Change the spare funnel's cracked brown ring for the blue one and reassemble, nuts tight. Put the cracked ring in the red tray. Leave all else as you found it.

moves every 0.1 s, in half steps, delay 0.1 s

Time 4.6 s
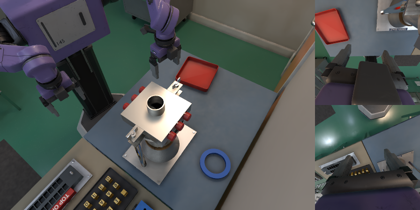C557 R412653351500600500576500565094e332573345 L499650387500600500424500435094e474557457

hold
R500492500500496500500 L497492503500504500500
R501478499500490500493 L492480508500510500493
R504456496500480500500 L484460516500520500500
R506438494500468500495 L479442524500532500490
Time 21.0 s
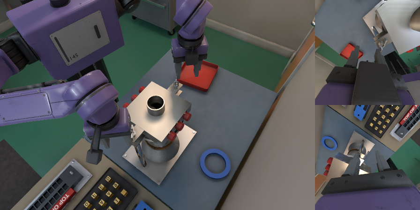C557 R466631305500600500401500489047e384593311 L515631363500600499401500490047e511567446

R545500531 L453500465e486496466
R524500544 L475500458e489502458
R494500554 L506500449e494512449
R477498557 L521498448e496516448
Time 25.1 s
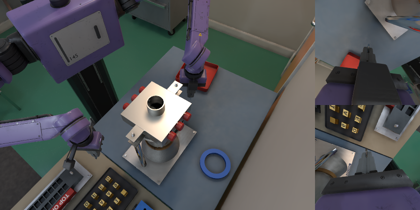C557 R434678315500600500400500507004e351616307 L523678377500600501400500506004e525586451

R479622504500512500500 L496620499499512501500e516558459
R489596503 L497594500500508500500
R494570503 L497568500
R499542501 L499544501
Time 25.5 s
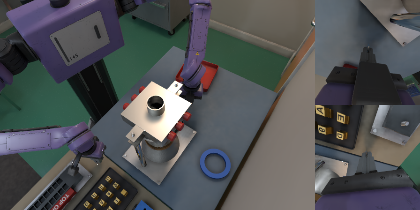C557 R430699316500600500401500514004e349623307 L522699376499600501401499514004e528595445

R497524500 L500526500
R500512500
hold
hold
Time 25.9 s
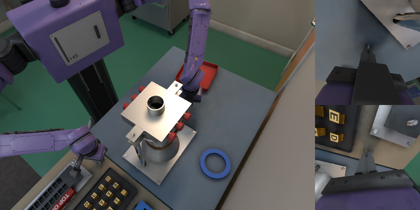C557 R430703316500600500401500514004e350625307 L522704376500600501401500514004e528598442

hold
R500502500500500500522 L500502500500500500522
R500500500 L500500500
hold
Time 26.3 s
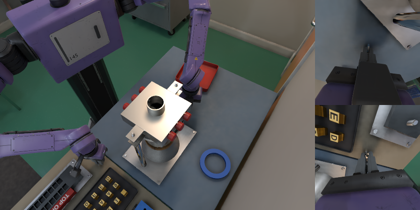C557 R430704316500600500401500514024e350625307 L522704376500600500401500514022e528598442

hold
hold
R500498500
R500490500 L500490500
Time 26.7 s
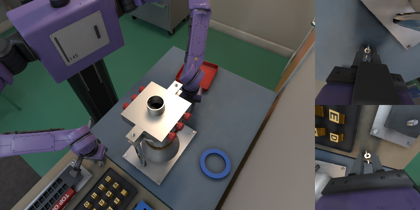C557 R430703316500600500401500514026e350625307 L522704376500600500401500514026e528598442

R500474500 L500474500
R501454499500504500503 L499446501500498500504
R507432496500508500500 L497412506500496500500e494460540
R513416490500512500503 L490382510499494501504e489448554
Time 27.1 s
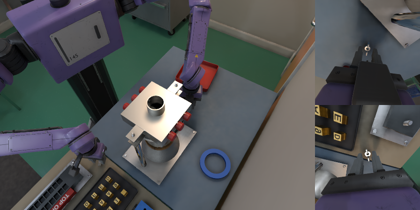C557 R430699316500600500401500515029e350624307 L522699376500600500401500514030e528596443

R520406483500514500500 L484364516500492500500e484440564
R525400477500516500503 L477354517500490500505e477436559
R531400472500518500500 L472350517500488500500e472436554
R535400468500520500503 L465350510501486501505e467436544
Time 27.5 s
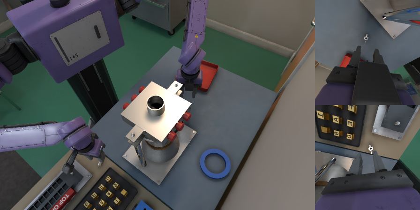C557 R433685313500600500403500523033e350619307 L520678378500600499400500510039e526587452

R537400466500520500500 L460350503501486501500e462436532
R538402465500522500503 L456352490501486501506e459436516
R538402465500522500500 L453354476501486501500e453434499
R540402463500522500503 L451360462501486501505e451436479
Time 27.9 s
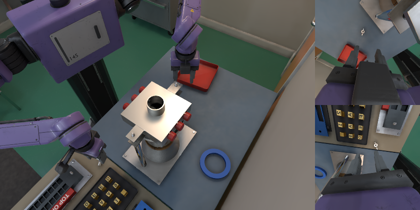C557 R439670308500600500406500533039e354612306 L514655378500600499400500502050e520577459

R541404462500522500500 L446366446503486500500e446438460
R541404462500522500503 L445376431500486500505
R542406460500522500500 L442386414500488500500
R542406460500520500503e548454509 L441402398500488500505
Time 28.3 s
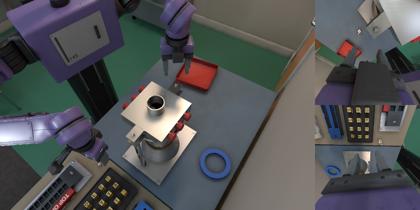C557 R445657303500600500410500543045e361605306 L508637372500600500400500495060e513568454

R544406459500520500500e552458510 L441418384500488500500
R544408459500520500500 L441444373500488500504
R542412460500518500500 L442470363499488501500
R538424465500516500503 L448498368499490501503
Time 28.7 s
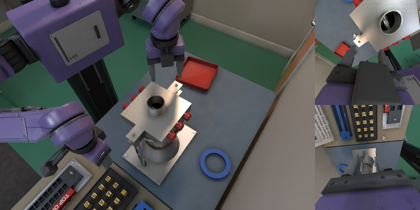C557 R452640296500600500416500554048e369598308 L498622352500600501401500488069e502562438

R531436472499512499500 L456522385499490501500e456536388
R523452480499508499500 L468542417
R516466487499506499500 L482558450
R511476492 L493558479
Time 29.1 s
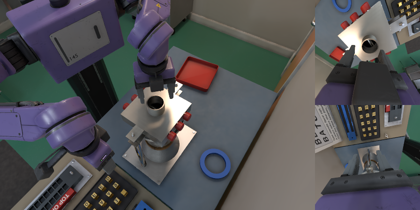C557 R457631291500600500419500559051e376592310 L491625335499600501401500483072e495566420

R507484496 L500546494
L503530500
R503496500
hold
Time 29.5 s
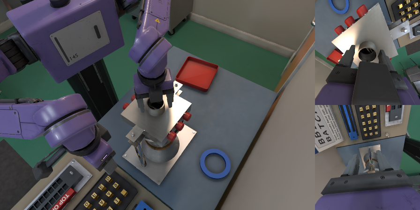C557 R458628291500600500420500560051e378591311 L491632334499600500401499483072e495568417

hold
L500500500499500499460
L500500500500500500460
L500498500500500500460
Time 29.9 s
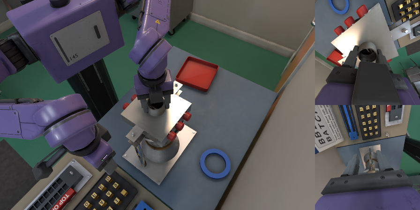C557 R458628291500600500420500560051e379591311 L490633333500600500401500483053e495568417

L500498500500500500490
L500498500500500500490
L500498500500500500490
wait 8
L500484500
L500468500
L500444500
L501424504
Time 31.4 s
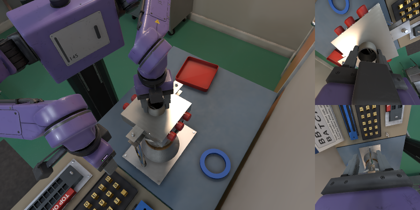C557 R458628290500600500420500560051e379591311 L491632333500600500401500483054e495568417

R497498503 L518416518
L541410535e513482535
L568422559
L593434579
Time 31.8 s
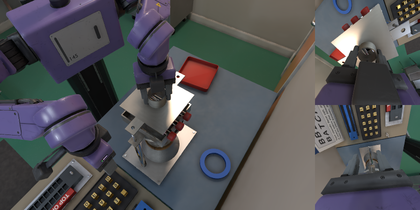C557 R458628290500600500420500560051e379591311 L493621335500600500401500483054e494566419

L607456593
L616476602
L617496601e561508592
L619516596
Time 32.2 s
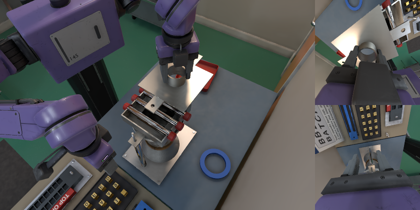C557 R458628290500600500420500560051e379591311 L508614348499600500401499483054e501563431

L620538586
L619558577
L612578561
L603596547e555554533
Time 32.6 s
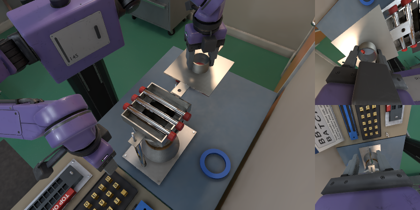C557 R458628290500600500420500560051e379591311 L524617360500600500401500483054e510567444

L590612528
L579624514
L564632501
L552638493
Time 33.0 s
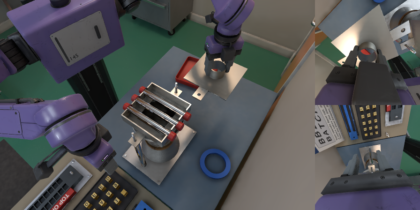C557 R458628291500600500420500560051e379591311 L540633367499600500401499483054e518575447

L540642486e531564466
L531646483e528568460
L523646480e524570459
L516648482
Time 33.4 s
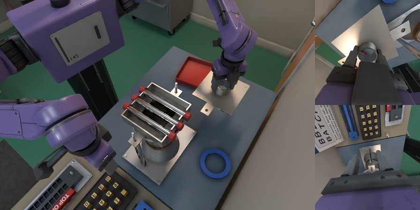C557 R458628290500600500420500560051e379591311 L550658365499600500401500483054e523585443

L509648483
L504648487
L501640490
L499628493e506570463
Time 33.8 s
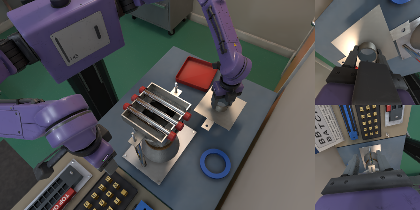C557 R458628290500600500420500560051e379591311 L553682363499600500402499483054e526596436

L499598496
L496568499
L496538499
L494518500
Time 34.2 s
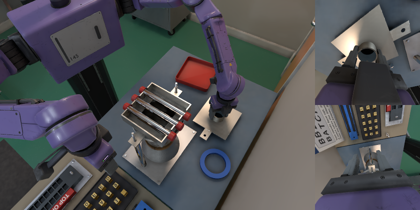C557 R459628290500600500420500560051e379591311 L553700362499600500402500483054e526605431

L496506499
hold
L497498500
hold
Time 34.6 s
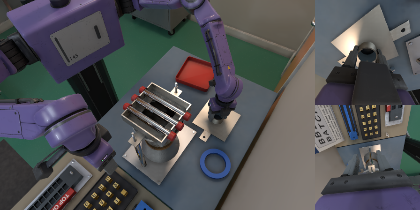C557 R458628291500600500420500560051e379591311 L553703362500600500402500483054e526607430

hold
L500494500
hold
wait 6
R501500507 L497500500500500500518
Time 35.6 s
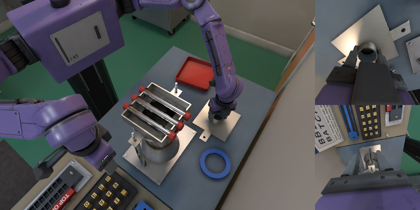C557 R458628290500600500420500560051e379591311 L553703362500600500401500483054e526607430

R506502511 L496502501
R513504521 L496502501
R520508528 L497498503
R528510540 L499474501
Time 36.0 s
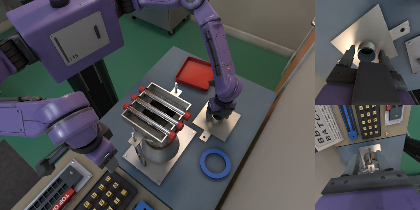C557 R459629292500600500420500560051e379591312 L553703362500600500401500483072e526607430

R535514550 L499444501
R538516555 L493408501500510500500
R541520558e533504507 L483384503500520500496
R542524557e534508506 L472370506500530500500
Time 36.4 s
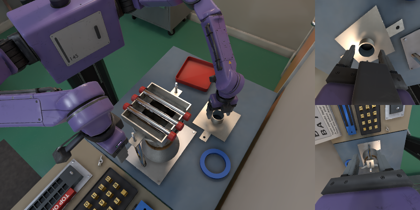C557 R465631300500600500420500560051e382590313 L552694362500600500401500485071e526603432

R544532555 L462366507500536500497e494436548
R540538551 L452366508501540501500e491440548
R534542545 L445366510501542501497e490444547
R527544535 L436370510501544501500
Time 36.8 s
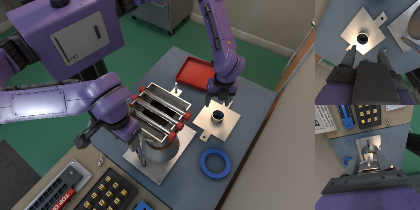C557 R471636308500600500420500560051e387591313 L546674363500600500400500503062e525592439

R521544527 L431372510501546501497
R513544516 L422378507500546500500
R506542508 L415384506500546500497
R503534503 L402396498501544501500e476456516
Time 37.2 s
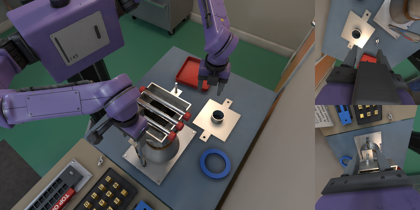C557 R474643312500600500420500560051e390594314 L536654364500600499404500527056e523584445

R501524501 L391410490503544500500e475460500
R500514500 L381436474503542500500e473468479
L380464462503540500496e473474462
L395492455501532501500
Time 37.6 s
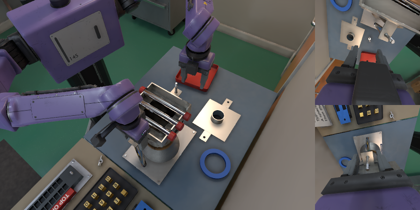C557 R475646312500600500420500560051e391596313 L522642363500600500411500546056e519577446

L419514453501526501500
L451528465499516501500
L475536480
L490532493
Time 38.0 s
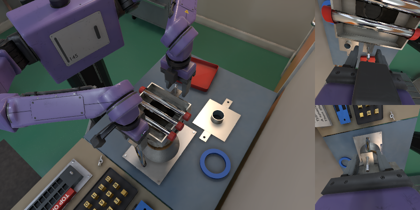C557 R474647312500600500420500560051e391596313 L507643355500600500420500560052e516575438

L496524499
hold
hold
hold
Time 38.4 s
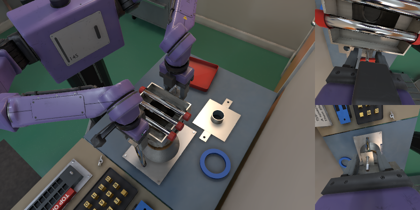C557 R475647312500600500420500560051e391596313 L506646355500600500420500560052e516577437

R500500500500500500460 L500502500500500500460
R500500500500500500460 L500500500500500500460
R500500500500500500460 L500500500500500500463
R500500500500500500490
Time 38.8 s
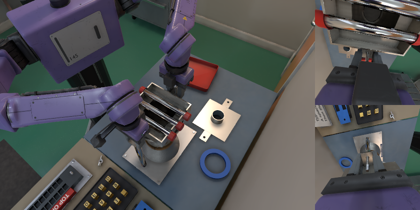C557 R474647312500600500420500560031e391596313 L506646355500600500420500560032e516577437

R500500500500500500490
R500500500500500500490
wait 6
L500502500
hold
hold
R500482500 L500484500
R500462500 L500466500
R500436500 L500438500e490484507
R499412501 L500414503
R500400503e507460518 L500402503
